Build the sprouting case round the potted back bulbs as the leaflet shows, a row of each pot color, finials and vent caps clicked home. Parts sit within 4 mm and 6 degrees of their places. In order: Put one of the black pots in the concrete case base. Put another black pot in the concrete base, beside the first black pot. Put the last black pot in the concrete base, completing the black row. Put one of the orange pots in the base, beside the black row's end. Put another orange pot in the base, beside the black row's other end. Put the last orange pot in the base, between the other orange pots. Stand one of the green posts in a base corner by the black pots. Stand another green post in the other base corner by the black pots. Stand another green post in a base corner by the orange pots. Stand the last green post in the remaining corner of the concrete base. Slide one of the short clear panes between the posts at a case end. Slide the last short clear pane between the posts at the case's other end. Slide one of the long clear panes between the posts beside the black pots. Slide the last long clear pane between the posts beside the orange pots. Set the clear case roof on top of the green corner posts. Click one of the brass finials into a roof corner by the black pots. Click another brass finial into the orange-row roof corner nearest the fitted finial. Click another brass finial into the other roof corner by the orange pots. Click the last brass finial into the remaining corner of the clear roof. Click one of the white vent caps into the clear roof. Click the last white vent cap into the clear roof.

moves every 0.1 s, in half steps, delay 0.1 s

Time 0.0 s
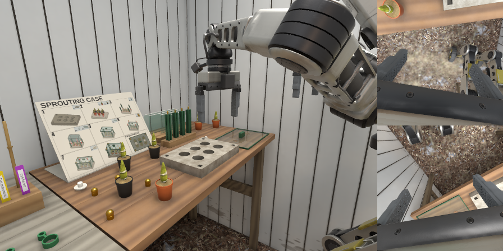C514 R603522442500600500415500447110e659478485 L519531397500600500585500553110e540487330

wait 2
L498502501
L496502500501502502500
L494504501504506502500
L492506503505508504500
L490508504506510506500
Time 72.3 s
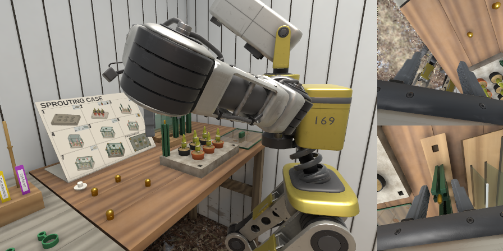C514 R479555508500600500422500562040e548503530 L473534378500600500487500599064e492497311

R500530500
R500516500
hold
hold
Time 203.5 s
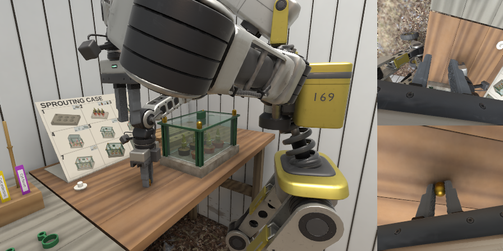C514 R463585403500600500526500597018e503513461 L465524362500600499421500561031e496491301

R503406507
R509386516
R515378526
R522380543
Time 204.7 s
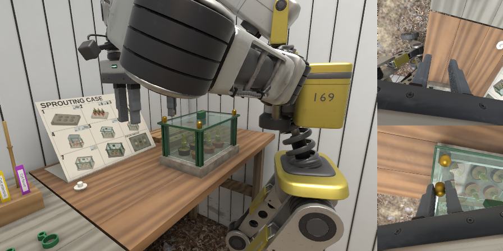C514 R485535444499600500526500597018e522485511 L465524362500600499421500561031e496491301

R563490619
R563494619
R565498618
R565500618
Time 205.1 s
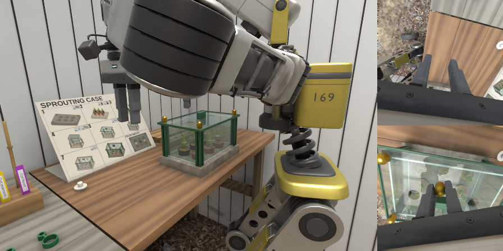C514 R497533466499600500526500597018e538487525 L465524362500600499421500561031e496491301

R564504616e628522550
R555510600
R542518580
R525524548
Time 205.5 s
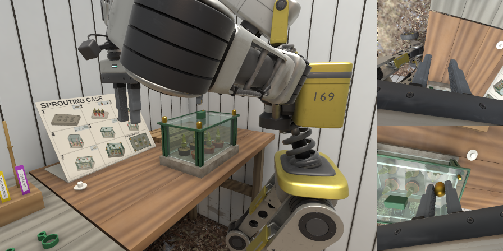C514 R511534492499600500526500597018e568493537 L465524362500600499421500561031e496491301

R512522523 L500500500
R503514507
hold
hold
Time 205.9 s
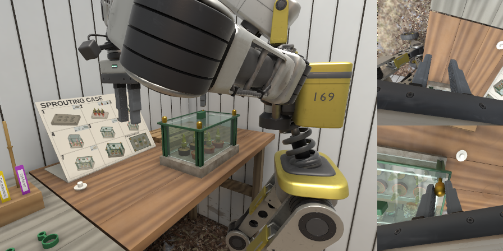C514 R514538496500600500526500597018e571495537 L465524362500600499421500561031e496491301

hold
R500504500
R500508500
R499510503
R499508503
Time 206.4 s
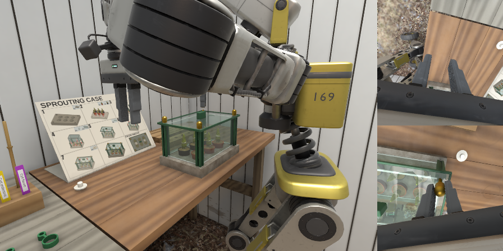C514 R514538496500600500526500597018e572495537 L465524362500600499421500561031e496491301

R500506500
R501508497
R500508500
R500508500
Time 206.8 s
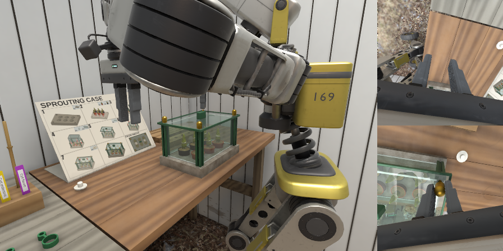C514 R513540496500600500526500597018e572496538 L465524362500600499421500561031e496491301

R500508500
R500508500
R500506500
R500506500
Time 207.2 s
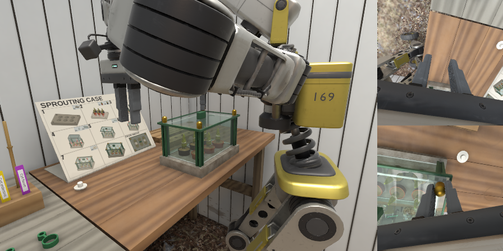C514 R513542497500600500526500597018e572497538 L465524362500600499421500561031e496491301

R500508500
R500508500
R500510500
R500512500
hold
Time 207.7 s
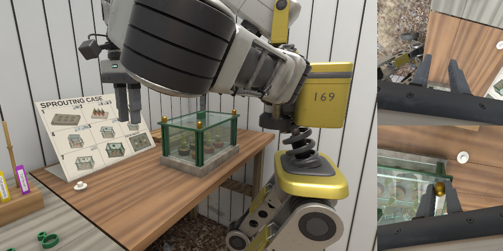C514 R513543497500600501526500597018e572497538 L466524362499600499421500561031e496491301

R500514500
hold
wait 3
R500498500
R500496500499500498513
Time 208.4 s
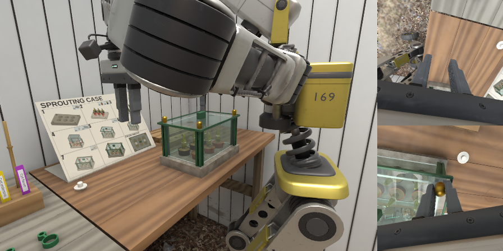C514 R513543496500600501526500597018e572497538 L466524362500600499421500561031e496491301

R500496500
hold
hold
R500498500
R500486500
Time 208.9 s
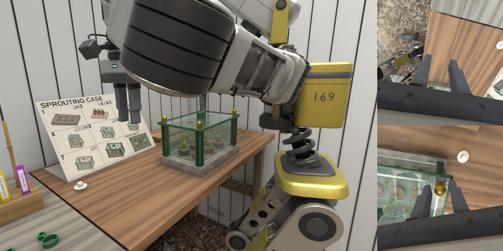C514 R513542496500600500526500597031e572497538 L465524362500600499421500561031e496491301

R501470502
R500460506500504500500
R500460515498506496500
R498480536498512494500
